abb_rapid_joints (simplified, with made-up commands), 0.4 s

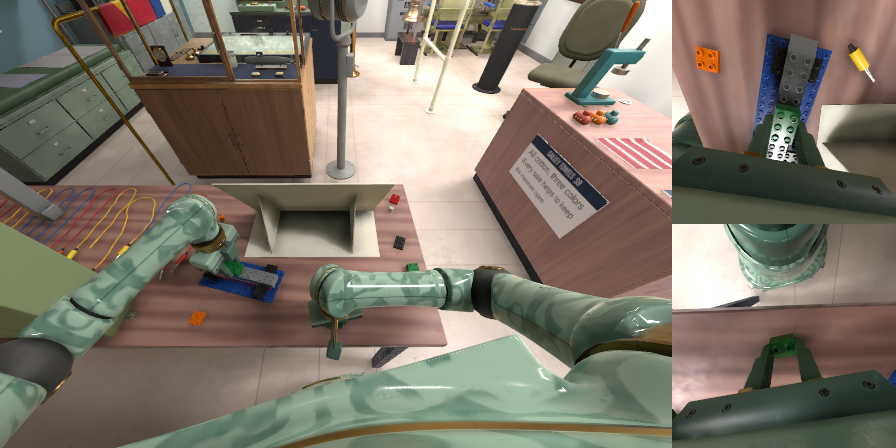R joints 36 22 -77 114 77 -122 -56, 274 -51 19, 0 0 -100, 3 100 0, 30. L joints 44 31 -51 94 90 -121 -30, 459 191 70, 0 -1 -100, 89 -46 0, 30. Torso joints 382. Base. Camera 124 -17 612, 60 -14 -79, -23 -97 0
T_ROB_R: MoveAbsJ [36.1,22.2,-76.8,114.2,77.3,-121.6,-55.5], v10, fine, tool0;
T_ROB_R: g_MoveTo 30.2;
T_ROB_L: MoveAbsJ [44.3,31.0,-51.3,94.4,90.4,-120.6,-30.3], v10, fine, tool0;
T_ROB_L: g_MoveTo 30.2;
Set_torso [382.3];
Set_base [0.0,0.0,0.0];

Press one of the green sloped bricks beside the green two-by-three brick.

T_ROB_R: MoveAbsJ [36.2,22.2,-76.8,114.3,77.5,-121.7,-55.4], v10, fine, tool0;
T_ROB_R: g_MoveTo 20.2;
T_ROB_L: MoveAbsJ [44.5,31.2,-51.4,94.6,90.7,-120.8,-30.0], v10, fine, tool0;
T_ROB_L: g_MoveTo 44.2;
Set_base [0.1,-0.1,0.0];
